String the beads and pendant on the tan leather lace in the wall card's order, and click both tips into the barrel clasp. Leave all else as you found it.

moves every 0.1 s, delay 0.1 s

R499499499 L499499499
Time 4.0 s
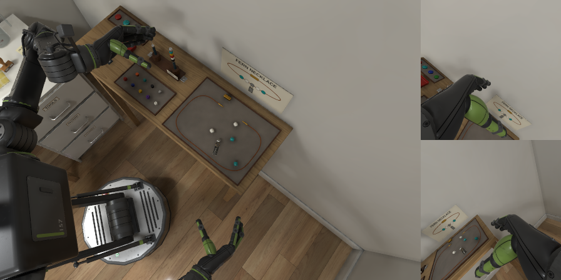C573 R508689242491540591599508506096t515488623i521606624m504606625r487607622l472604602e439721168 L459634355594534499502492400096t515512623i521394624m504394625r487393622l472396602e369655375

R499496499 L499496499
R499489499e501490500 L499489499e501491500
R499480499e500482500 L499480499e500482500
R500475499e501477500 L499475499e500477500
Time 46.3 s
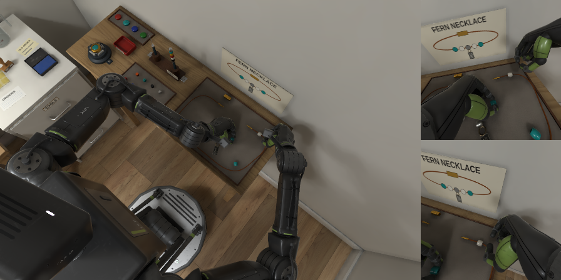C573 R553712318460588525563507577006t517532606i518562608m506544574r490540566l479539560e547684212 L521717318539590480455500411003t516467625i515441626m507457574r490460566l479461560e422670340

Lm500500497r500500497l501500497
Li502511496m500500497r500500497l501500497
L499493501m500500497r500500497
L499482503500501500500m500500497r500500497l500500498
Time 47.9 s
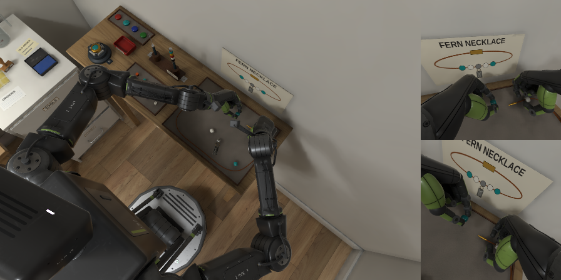C573 R541717325483598512556500583006t517532606i518562608m506544574r490540566l479539560e544684223 L525709341551581470443506418003t516466625i516440626m507456566r490458558l478459553e410667345

hold
hold
hold
L499498498
hold
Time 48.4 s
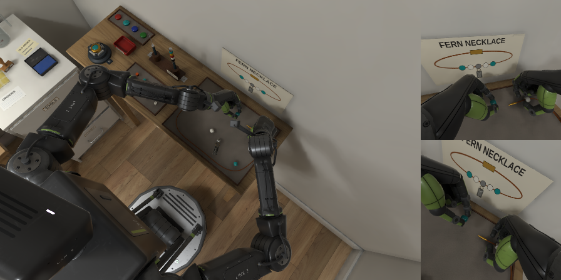C573 R541717325482598512556500583006t517532606i518562608m506544574r490540566l479539560e544684223 L525709341551581470443506418003t516466625i516440626m507456566r490458559l478459553e410667345

hold
L499499499
hold
R500499499
R504504501
R508509503499501499500
R507511503
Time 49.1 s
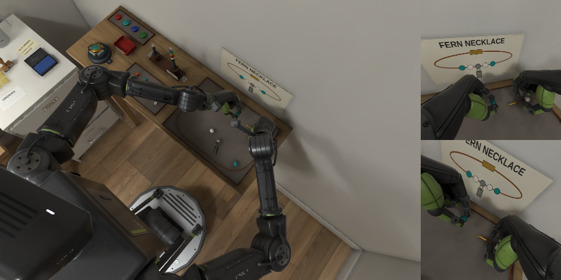C573 R542718325482598512556500583006t517532606i518562608m506544574r490540566l479539560e544684223 L525709341551581470443506418003t516466625i516440626m507456566r490458559l478459553e410667345

R504510501
R501509499
R500506499
hold
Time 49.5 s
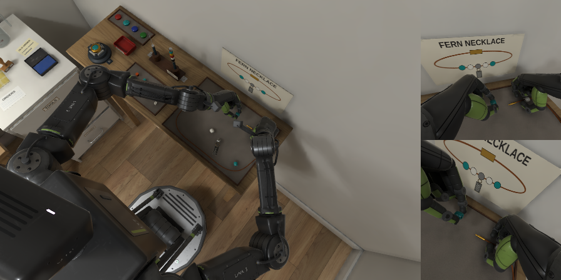C573 R544723326483598512556500583006t518532606i518562608m506544574r490540566l479539560e543686224 L525709341551581470443506418003t516466625i516440626m507456566r490458559l478459553e410667345

Ri499500500
hold
hold
Rt500505501i501495500
hold
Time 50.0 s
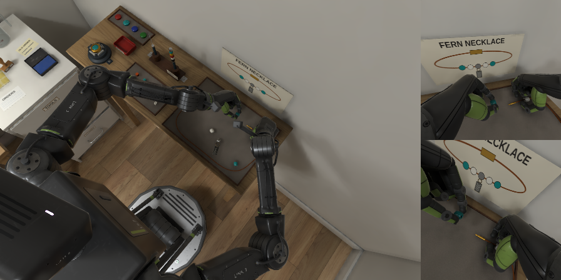C573 R544723326483598512556500583006t518532606i518562608m507544574r490540566l479539560e543686224 L525709341551581470443506418003t516466625i516440626m507456566r490458559l478459553e410667345

Ri501495500
Ri500495500
Ri500495500
Rt499501500i500495500
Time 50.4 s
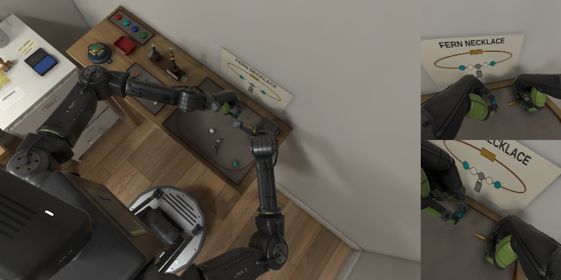C573 R544723326483598512556500583000t518537606i519556608m507544574r490540566l479539560e543686224 L525709341551581470443506418003t516466625i516440626m507456566r490458559l478459553e410667345

Rt500502500i501495499
Rt500503500i501495499
Rt500504501
Rt500499500i500499500
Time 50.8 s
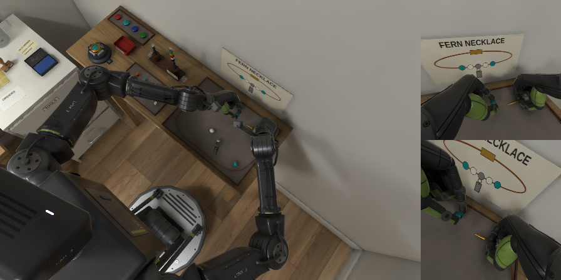C573 R544723326483598512556500583000t518537606i519551608m507544574r490540566l479539560e543686224 L525709341551581470443506418003t516466625i516440626m507456566r490458559l478459553e410667345

Rt500502499i500497498r500500499l500500499
Rt500505497i501494496m500500497r500500497l500500498
Rt500507497i501493496l501500497
Rm500500497r500500497l501501497
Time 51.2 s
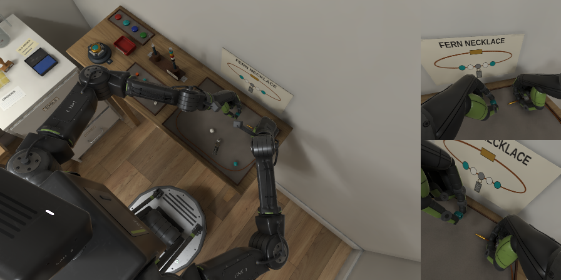C573 R544723326483598512556500583000t518538606i519550607m507544572r490540564l478539558e543686224 L525709341551581470443506418003t516466625i516440626m507456566r490458559l478459553e410667345

R498501499500501501500m500500497r500500497 L500499499501500500500
R497496501502502504500m500500497r500500497l501501498 L501501499507502498500
R494491503503502507500m500500497r500500497l500500498 L502503499512503497500
R493488504504503510500t500506497i500494496m500500497l500500498 L502505498514503496500
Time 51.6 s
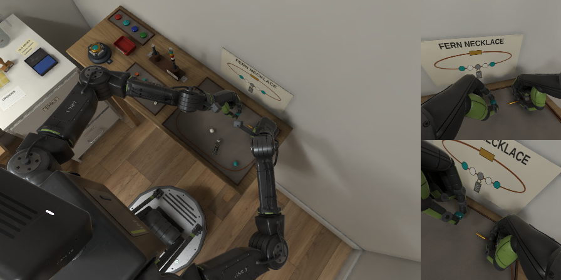C573 R544723327481597513557500582000t518538606i520550608m507544569r490540561l479540555e542686224 L525709341552581473442510419003t516466625i516440626m507456566r490458559l478459553e410668345

R492489504505504513500t500504498i500496497m500500497r500501497l500500498 L503504498515503496500
R491492505506505514500t500503499i500497498r500501499l500501499 L503504499515503495500e502510496
R492492505506505512500r499502500 L502504499514503496500
R495494503504503507500m500500501 L500503499509502498500
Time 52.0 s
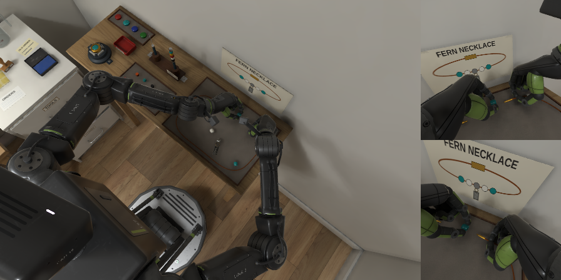C573 R540719329466592521562505579000t518538606i519550608m507544565r490541558l479540553e542687224 L527711341555582489440530426003t516466625i516440626m507456566r490458559l478459553e410672344

Rl500500501 L500501499
Rr500500501 L500499500501500499500
Rm500500501
R499499499500500500500
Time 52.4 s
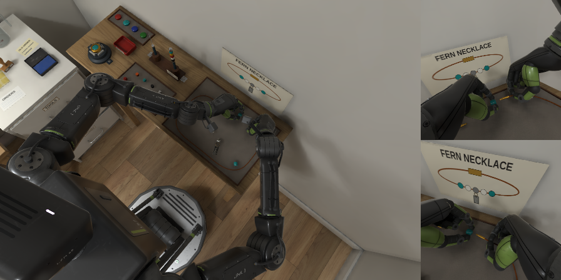C573 R539718330460588525563507577000t518538607i519550608m507544566r490542559l478541554e541688223 L527713342557582494439538430003t516466625i516440626m507456566r490458559l478459553e410674343

hold
hold
hold
hold
L498499500
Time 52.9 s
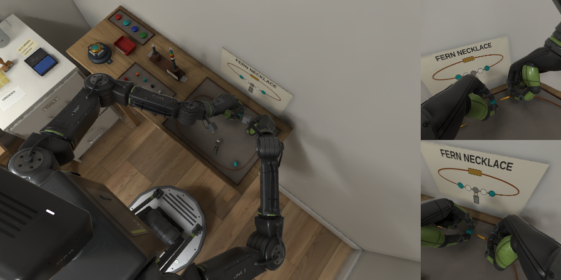C573 R539718330460588525563507577000t518538607i519550608m507544566r490542559l478541554e541688223 L527713342557582495439538430003t516466625i516440626m507456566r490458559l478459553e410674343

hold
hold
hold
L501499499498504498500
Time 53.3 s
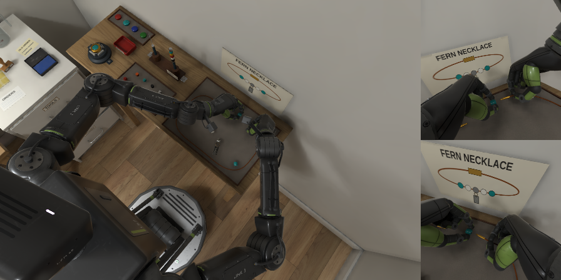C573 R539718330460588525563507577000t518538607i519550608m507544566r490542559l478541554e541688223 L527713342557582495439538430003t516466625i516440626m507456566r490458559l478459553e410674343

L502499499496507497500
L502499500496509496500
L503499499496509496500
L503499497
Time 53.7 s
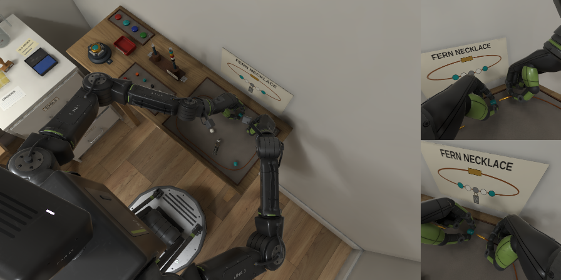C573 R539718330460588525563507577000t518538607i519550608m507544566r490542559l478541554e541688223 L528713341559580486434537434003t516466625i516440626m507456566r490458559l478459553e409674343

L504498494499502499500
L505498492
L506498492
L506498492
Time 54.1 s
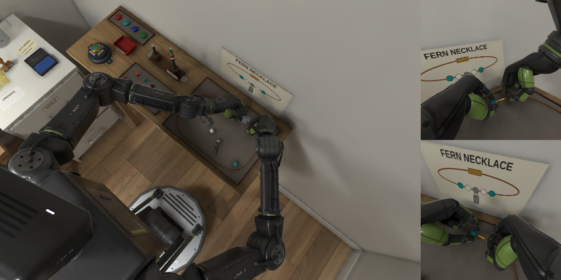C573 R539718330460588525563507577000t518538607i519550608m507544566r490542559l478541554e541688223 L530713339560578481432537437003t516466625i516440626m507456566r490458559l478459553e410674343

L506498492
L506498491
L505498492
L502499495
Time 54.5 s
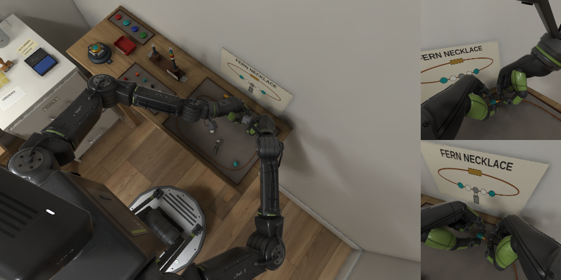C573 R539718330460588525563507577000t518538607i519550608m507544566r490542559l478541554e541688223 L534712336560578481432537437003t516466625i516440626m507456566r490458559l478459553e413675342

hold
L499499499
hold
hold
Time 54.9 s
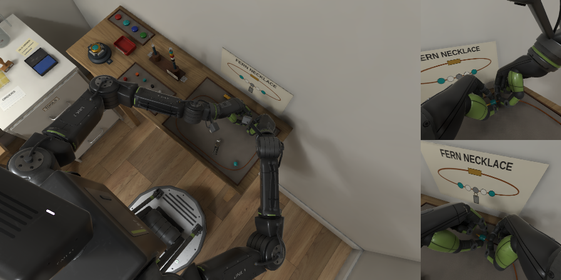C573 R539718330460588525563507577000t518538607i519550608m507544566r490542559l478541554e541688223 L534712335560578481432537437003t516466625i516440626m507456566r490458559l478459553e414675342

hold
Ri501498498m500500501
Rt500499499i500503499m500499503r500499503l500500502
Rt500495500i499509500m500500505r500499505
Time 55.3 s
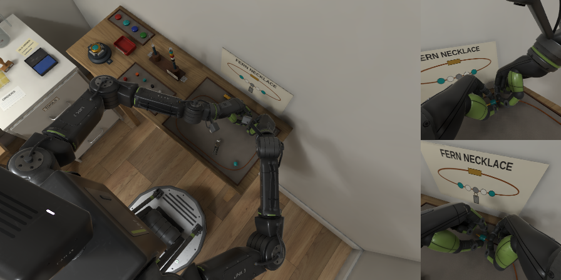C573 R539718330460588525563507577000t518538606i520551608m507544567r490542560l478541554e541688223 L534712335560578481432537437003t516466625i516440626m507456566r490458559l478459553e414675342

Rt499494500i498511500m499500506r500500504l501498504
Rm499500505r500500502
Rt500498500m500500502r500500502l501499503
R503495496i500501500m500500501 L501501499497498502500
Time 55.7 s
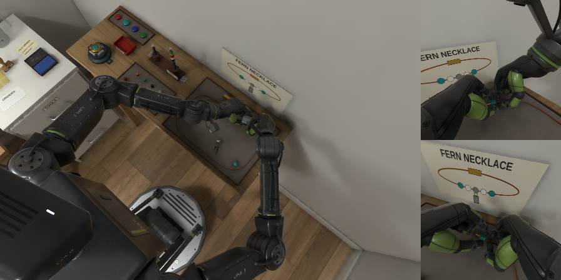C573 R539718330460588525563507577005t517533606i518561608m506543573r490541564l479539558e541688223 L534712335560578481432537437003t516466625i516440626m507456566r490458559l478459553e414675342

R509488490r500499501 L503505497492495505500e511493499
R516485485 L507507494488494507500e517489498
R520489481 L510506492487494508500
R520494480 L513505489490496509500
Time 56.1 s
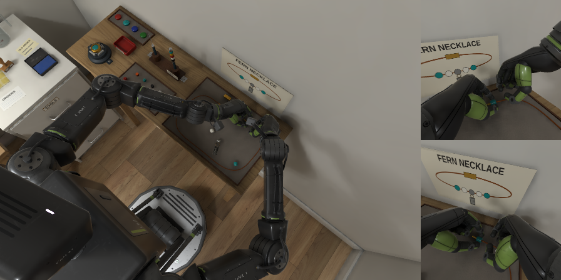C573 R543714327461588525563507577006t518532606i518562608m506543574r490540566l479539559e543686220 L536714334556579476434526430003t516466625i516440626m507456566r490458559l478459553e418673341

R518496482 L515502487493498508500
R512496487 L514501487495500507500
L512500489497501506500
R499498499 L508499492498501504500
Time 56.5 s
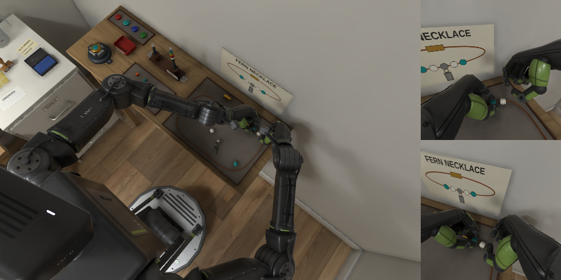C573 R551712319460588525563507577006t518532606i518562608m506543574r490540566l479539559e546685214 L543717328547582467434508425003t516466625i516440626m507456566r490458559l478459553e430668338

L503499496
hold
hold
hold
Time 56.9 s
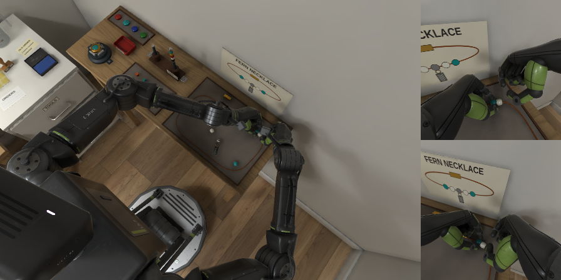C573 R551712320460588525563507577006t518532606i518562608m506543574r490540566l479539559e546685214 L544717327545583466434505425003t516466625i516440626m507456566r490458559l478459553e431667337

hold
Lt500498499i500503499
Lt501500500i500501500
Lt500502500i500498500
Lt500504500i500496500
Lt499508500i499492500m500500502r500500502l500500501
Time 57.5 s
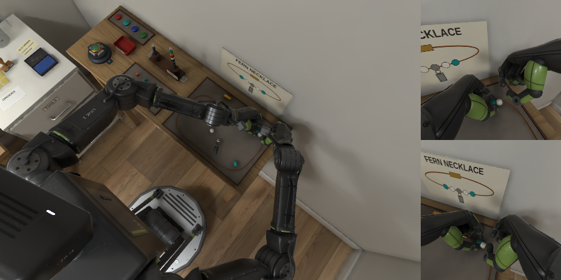C573 R551712320460588525563507577006t518532606i518562608m506543574r490540566l479539559e546685214 L545717327545583466434505425005t517467625i515439626m507456566r490458559l478459553e431667337

Li499494500m500500505l500500502
Lm499500505l501502505
Lt498503499m499500505r500500502l501502503
Lm500500502l501501503
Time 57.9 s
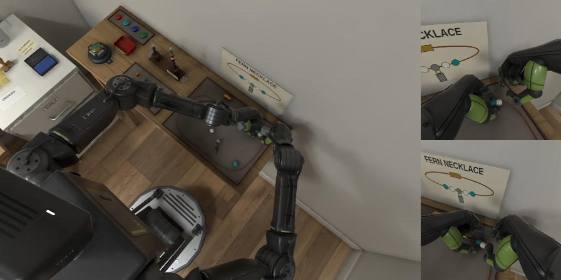C573 R551712320460588525563507577006t518532606i518562608m506543574r490540566l479539559e546685214 L545717327545583466434505425015t516474625i515432626m507456571r490458561l478460556e431667337

Li500501500m500500502r500500502l500500502
L497493499501501500500r500500502
L494481498503503501500r500500502
L489476496506506502500t500499501e496479508
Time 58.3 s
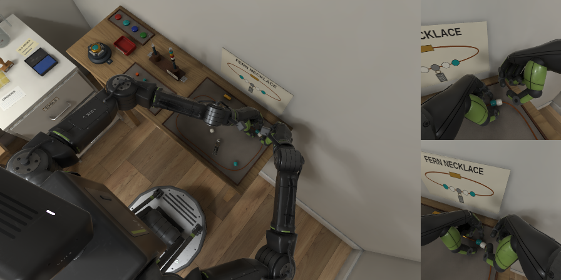C573 R551712320460588525563507577006t518532606i518562608m506543574r490540566l479539559e546685214 L544715327544583466433506426016t514475624i515432626m506457574r490459564l479461559e431665338

Re502497501 L484483494510510503500r500501501
L481492493512513504500r500501501
L480497492512513504500r500501501
L480499492512513504500
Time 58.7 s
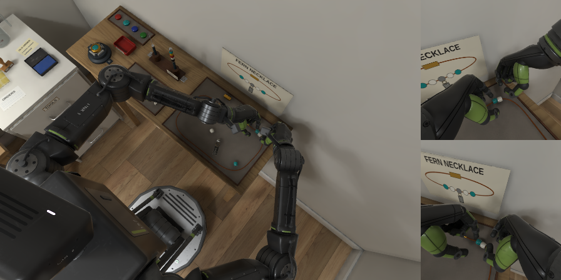C573 R551712320460588525563507577006t518532606i518562608m506543574r490540566l479539559e546684213 L539709324537589472424511436015t514475625i515432626m506457574r490459565l479461559e428659341

L481500492512513504500r500500501
L481500492512514504500t500499500
L481499492512514504500
L480499492512513504500e496483503
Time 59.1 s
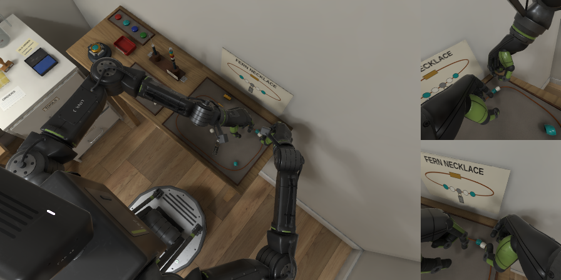C573 R551712320460588525563507577006t518532606i518562608m506543574r490540566l479539559e546684214 L529710321525595484411517458015t515474625i515432626m506457574r490460566l479461559e424652343

L480500492512513504500e495483503
L480500492512513504500
L480500492512513504500
L481500491512513504500
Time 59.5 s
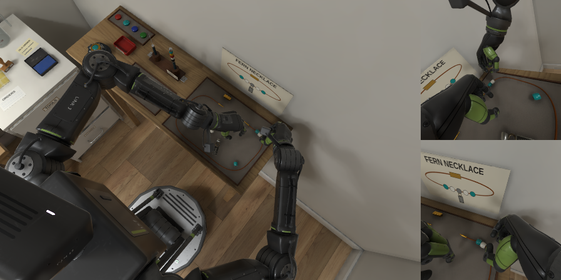C573 R551712320460588525563507577006t518532606i518562608m506543574r490540566l479539559e546684214 L522710319518598496404517476014t515474625i515432626m506457574r490460566l479461559e422647344

L481500491512513504500
L480500491512513504500
L480500492512513505500
L480501492512513505500
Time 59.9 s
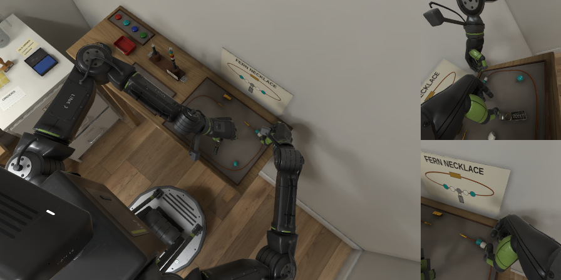C573 R551712320460588525563507577006t518532606i518562608m506543574r490540566l479539559e546684214 L514710315513599511401513498014t515473625i515432626m506457574r490460566l479461559e420642345

L480500491511513504500
L480501491511513504500
L481500492512513504500e502485497
L485500494509510503500e501488498
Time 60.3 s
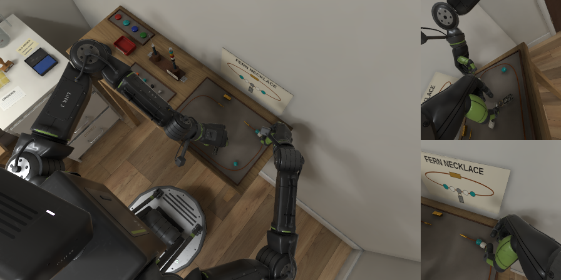C573 R551712320460588525563507577006t518532606i518562608m506543574r490540566l479539559e546684214 L505711312510596528402504521014t515473625i515432626m506457574r490460566l479461559e419636345

L492499497e500494499
hold
L499500500500500500500
hold
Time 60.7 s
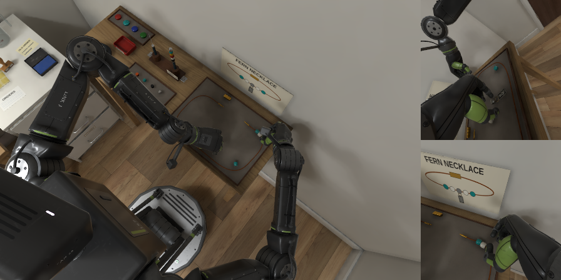C573 R551712320460588525563507577006t518532606i518562608m506543574r490540566l479539559e546684214 L502711311510594533404501528014t515473625i515432626m506457574r490460566l479461559e419634344

hold
hold
L506500504
L514503509
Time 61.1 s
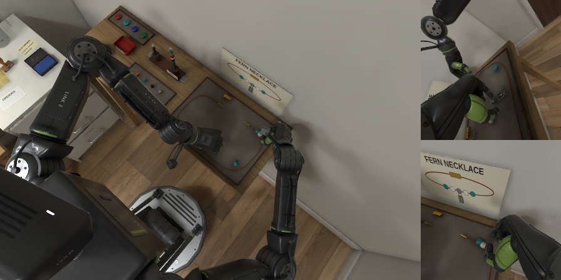C573 R551712320460588525563507577006t518532606i518562608m506543574r490540566l479539559e546684214 L504711312510594533404501528014t515473625i515432626m506457574r490460566l479461559e420634344

L514508510
L511511508500500501500
L505510504
L501507501
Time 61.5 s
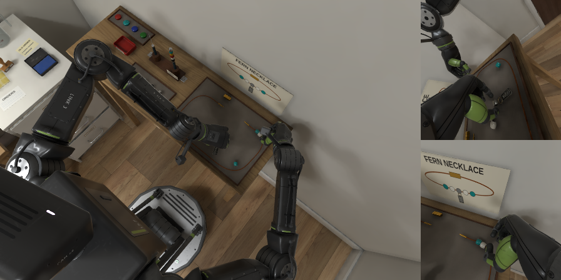C573 R551712320460588525563507577006t518532606i518562608m506543574r490540566l479539559e546684214 L509716316509594533404499528014t515473625i515432626m506457574r490460566l479461559e423637343

L498504499
hold
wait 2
Lt501494500i501507500
hold
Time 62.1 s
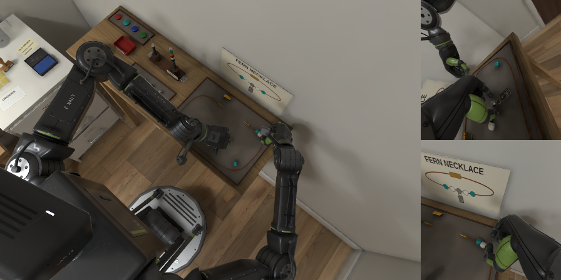C573 R551712320460588525563507577006t518532606i518562608m506543574r490540566l479539559e546684214 L509717315509594533404500528014t515473625i515432626m506457574r490460566l479461559e423638343

L498501500t500494500i501508500
Lt500494499i501509499
Lt500495500i502509499
Lt500495500i501509499
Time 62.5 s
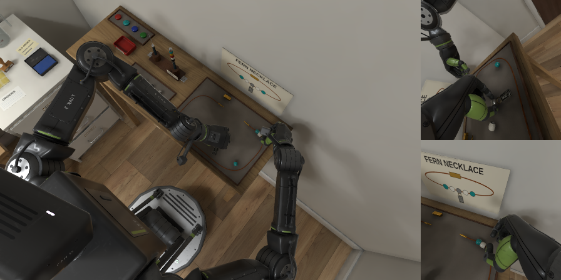C573 R551712319460588525563507577006t518532606i518562608m506543574r490540566l479539559e546684214 L509716315510594533404500528004t515466625i515438626m506456574r490460566l479461559e423638343

Lt500498499i501507498
Lt501489496i503515495m500500498r500500498l500500499
Lt502481492i504521491m500500497r500500497l500500497
Lt502478491i504522490m500500497l501500497
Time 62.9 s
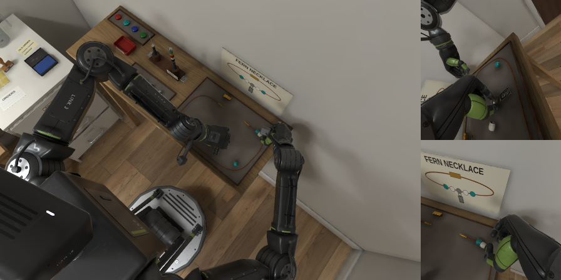C573 R551712319460588525563507577006t518532606i518562608m506543574r490540566l479539559e546684214 L509716315509594533404500528000t515464624i516443626m506456573r490460566l479461559e423638343

L497495501500500500500i503523490m500500497r500500497
L498484503500501500500m500500497r500500497l501499498
L500479511500505500500t503483493i502519492m500500497l500500498
L502485521500511501500t503489496i500512495m500500497r500500497l500500498e493475498
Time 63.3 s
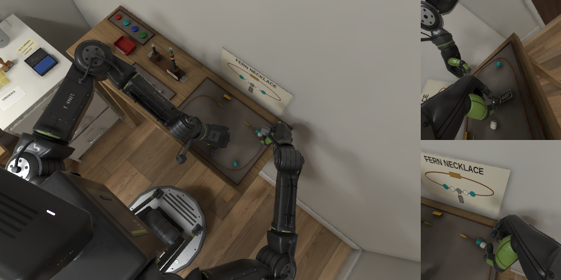C573 R551712320460588525563507577006t518532606i518562608m506543574r490540566l479539559e546684214 L509714316510594533404500528000t514462624i518444626m506456569r490460562l479460556e422636344

L503492527500514500500t503491497i500509496m500500497l500500498e494480498
L504496528500514499500t503488496i502510496m500500497r500499497l500499498e494490500
L504499527500514500500t502486495i502513495m500500497l500499498e495501502
L504499526500513500500t502489497i502511497r499499498e491518507
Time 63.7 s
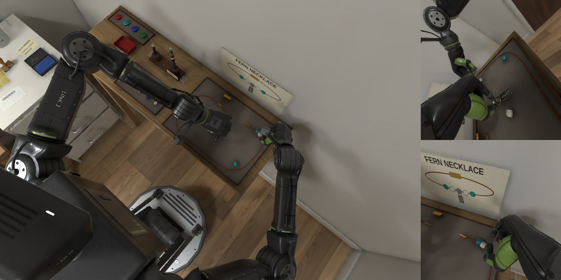C573 R551712320460588525563507577006t518532606i518562608m506543574r490540566l479539559e546684214 L510710326515594531411500545000t515463624i516444625m506456565r491460559l479460553e419628343

L503499525500513499500t502486496i502513496m500499498l500499499e487535511
L503499526500514499500t502484494i503516494r499499499l500499499
L503500529500516500500t502482493i503518492
L503505525500515500500t503480492i504520491r500498499
